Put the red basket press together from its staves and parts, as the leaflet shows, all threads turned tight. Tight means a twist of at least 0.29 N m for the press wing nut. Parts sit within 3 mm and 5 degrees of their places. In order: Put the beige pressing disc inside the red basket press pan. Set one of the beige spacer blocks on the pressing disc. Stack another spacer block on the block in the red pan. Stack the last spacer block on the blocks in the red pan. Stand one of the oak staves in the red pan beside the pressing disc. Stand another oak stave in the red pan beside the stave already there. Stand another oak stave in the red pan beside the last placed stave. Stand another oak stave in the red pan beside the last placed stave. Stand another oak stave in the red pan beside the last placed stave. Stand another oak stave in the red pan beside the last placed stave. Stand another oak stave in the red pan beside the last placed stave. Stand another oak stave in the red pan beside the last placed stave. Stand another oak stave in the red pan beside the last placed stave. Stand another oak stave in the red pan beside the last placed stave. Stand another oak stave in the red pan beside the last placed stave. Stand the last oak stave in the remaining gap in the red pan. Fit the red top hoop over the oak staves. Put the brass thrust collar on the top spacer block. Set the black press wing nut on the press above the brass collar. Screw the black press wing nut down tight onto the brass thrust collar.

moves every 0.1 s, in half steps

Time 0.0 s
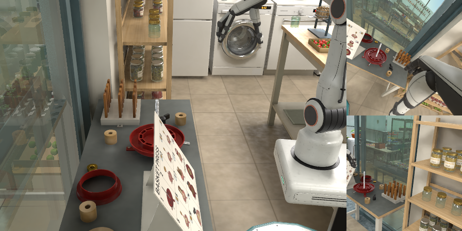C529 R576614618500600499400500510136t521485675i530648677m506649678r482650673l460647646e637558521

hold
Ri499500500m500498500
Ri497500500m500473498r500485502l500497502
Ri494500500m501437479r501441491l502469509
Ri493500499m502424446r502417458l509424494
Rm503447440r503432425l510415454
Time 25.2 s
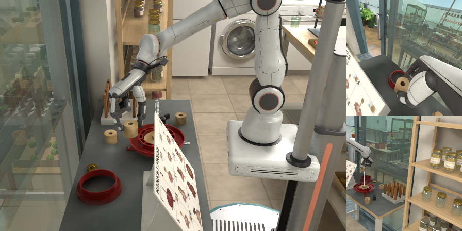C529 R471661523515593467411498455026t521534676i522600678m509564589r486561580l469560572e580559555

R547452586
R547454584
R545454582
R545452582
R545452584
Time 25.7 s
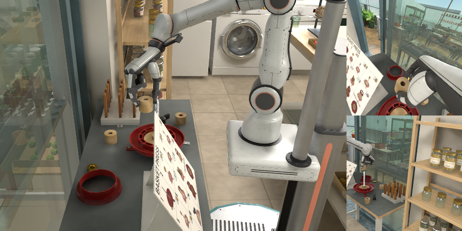C529 R483648545515593467411498455026t521534676i522600678m509564589r486561580l469560572e592558555

R544456580
R539462571503498495500
R531472556
R523486543
R514508526
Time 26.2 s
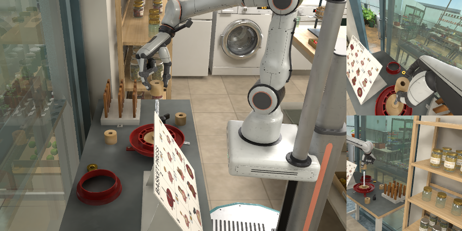C529 R491641561515594468411499455026t521534676i522600678m509564589r486561580l469560572e596558553

R506520513
R503516506
R500504502
hold
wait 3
R502500500
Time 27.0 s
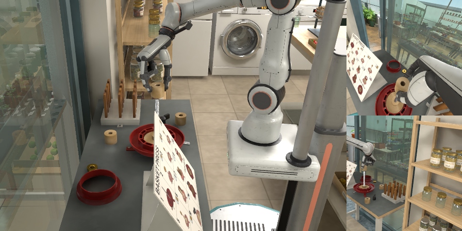C529 R492644562517593468411500454026t521534676i522600678m509564589r486561580l469560572e595558554

R500500498
hold
hold
hold
R502514502
R500526502
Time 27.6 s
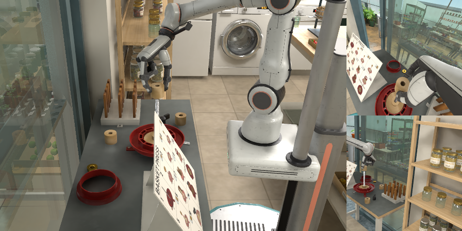C529 R491645562517593468411500454026t521534676i522600678m509564589r486561580l469560572e595557554

R500530500
R502528500
R502534500
R500542502
R502560502
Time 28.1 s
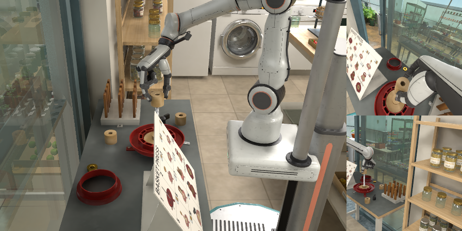C529 R491655562517593468411500454026t521534676i522600678m509564589r486561580l469560572e591558556

R502576500
R502582500
R500584500
R500578502
R502574500
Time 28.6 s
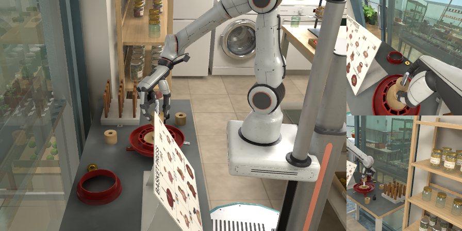C529 R491677562517593468411501454026t521534676i522600678m509564589r486561580l469560572e581559562

R502556500
R502544500
R502530502
R502520502t501513498i502487498
R502508500t500504499i500495499
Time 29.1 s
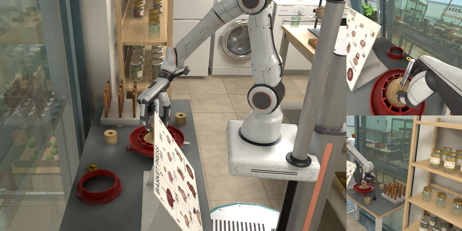C529 R492689562517593468411500454027t521534676i522600678m509564589r486561580l469560572e574561565

Rt500499500i500501500
Rt500499500
R500500500t500499500i500502500
Rt500498500i500502500
Rt500494500i500506500m500499503r500499502l500499502
Rt500493500m500499508r500500505l500500504
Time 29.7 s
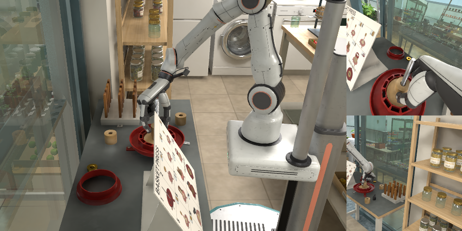C529 R491689562517593468411500454033t521530676i522604678m509564590r486561580l469559573e574561565

Rm500499508r500499506l500498505
Rm500500509r500499504l501497508
Ri500501500m499499508r500496506l502497505
Rm499499506r500498507l501498504
Rm500499504r500498505l501500503
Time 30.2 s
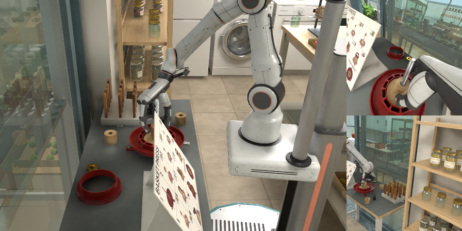C529 R491689562517593468411500454039t521524676i522608678m509562604r486557590l470556582e574561565

Rm500500502r500500503
Rl501500502
R502494500t500498500i500501500
R502474500
R500452502
